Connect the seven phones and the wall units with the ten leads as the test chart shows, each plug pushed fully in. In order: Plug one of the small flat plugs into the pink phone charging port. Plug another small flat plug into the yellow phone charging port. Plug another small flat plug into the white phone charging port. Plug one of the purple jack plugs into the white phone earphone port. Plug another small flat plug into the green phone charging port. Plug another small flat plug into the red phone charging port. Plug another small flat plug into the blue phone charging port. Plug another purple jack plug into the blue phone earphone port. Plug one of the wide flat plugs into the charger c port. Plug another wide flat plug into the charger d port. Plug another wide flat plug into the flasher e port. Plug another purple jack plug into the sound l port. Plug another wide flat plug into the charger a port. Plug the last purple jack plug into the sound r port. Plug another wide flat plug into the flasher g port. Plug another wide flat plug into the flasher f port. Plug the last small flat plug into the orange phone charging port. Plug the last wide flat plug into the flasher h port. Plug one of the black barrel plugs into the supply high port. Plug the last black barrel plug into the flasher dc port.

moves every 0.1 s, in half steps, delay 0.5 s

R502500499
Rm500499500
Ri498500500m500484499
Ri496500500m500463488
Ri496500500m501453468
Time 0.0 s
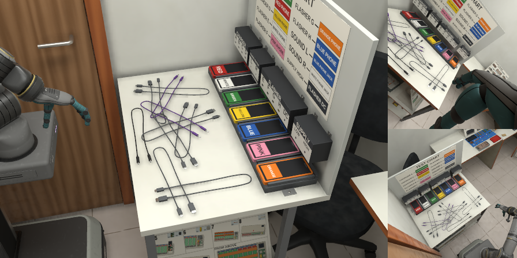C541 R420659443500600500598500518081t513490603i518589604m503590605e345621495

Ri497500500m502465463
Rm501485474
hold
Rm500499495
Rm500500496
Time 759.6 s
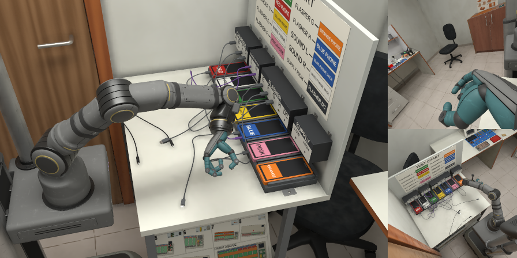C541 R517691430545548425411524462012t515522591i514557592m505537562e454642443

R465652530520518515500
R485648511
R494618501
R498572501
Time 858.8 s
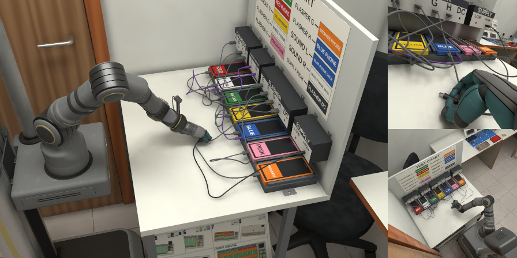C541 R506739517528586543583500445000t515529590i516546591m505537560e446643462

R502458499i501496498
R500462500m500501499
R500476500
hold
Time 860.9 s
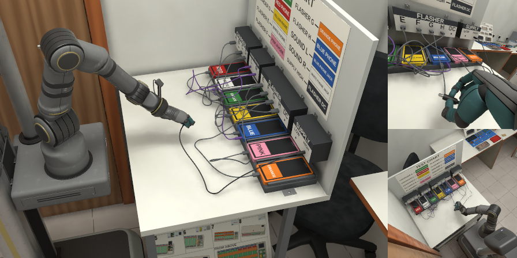C541 R491720515529586543583500445000t514529591i516546592m505538554e419624471

hold
hold
hold
R502500499
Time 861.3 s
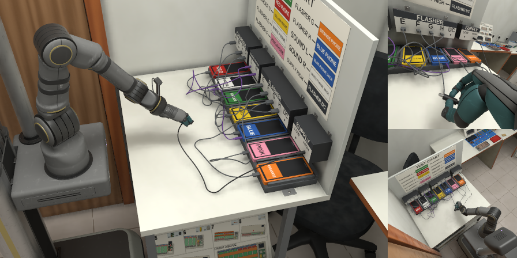C541 R491720515528586543583500445000t515529591i516546592m505537554e414623474

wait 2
R521490493504508500500
R540480487508520503500e522506480
R566472481511530504500
R580470474513538505500
R591472468515540504500
R593476464515540504500
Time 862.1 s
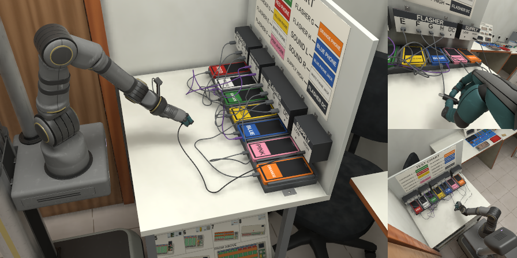C541 R491720515528586543583500445000t515529591i516546592m505538554e414623474

R595480463514540503500t500505498i501495497
R596484465513538501500t500506497i501494496m500500499
R597488467513538501500t500507497i501493496
R599490466513538499500t501508497
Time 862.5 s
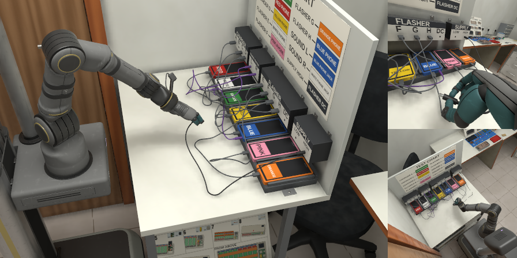C541 R502715512534584543572506431000t515529591i516546592m505538554e420624469

R598492469514538498500t501508496i502492495
R599492473514538496500
R602494478514538496500t501508496
R603496482514538496500
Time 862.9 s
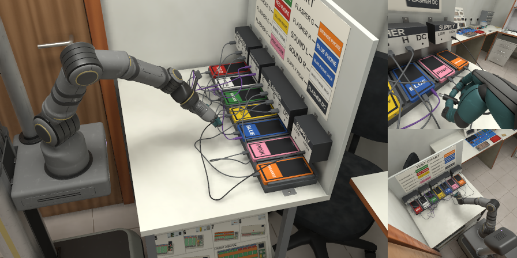C541 R519711505543581541554514417000t514529591i516546592m505538554e431630464

R602498489513536494500
R601498496511530495500
R586498502
R566498507
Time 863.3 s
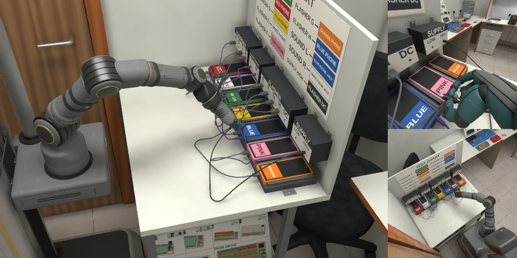C541 R537710500552577537533521408000t514529591i519545592m505537553e442639463

R539498505
hold
Rt503509496
Rt503506497i498494497m500500499
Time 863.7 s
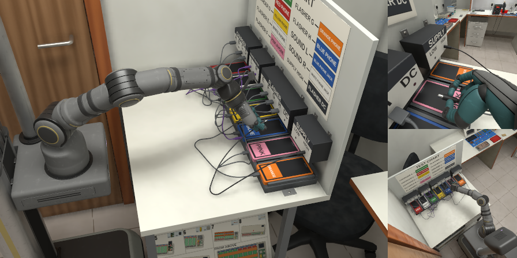C541 R555710498560574531515528405000t514529591i519545592m505537553e454651468

Rt503504498i497496498
Rm500500501
Ri499496498
Ri500497498
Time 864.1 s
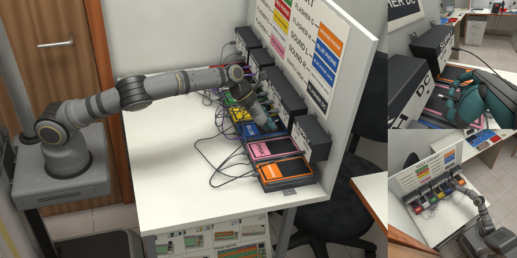C541 R561710499561574530513528405000t514529591i519545592m505537553e459659473

hold
hold
R507496501498496505500
R514496503496492511500
